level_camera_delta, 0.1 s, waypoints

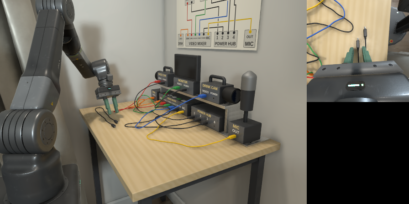R -200 324 1011, 25 89 -38, -83 0 -56, 26. Base. Camera 375, -1 27 96, 100 3 0

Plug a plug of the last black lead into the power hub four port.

R510532486500505500500 B500500500
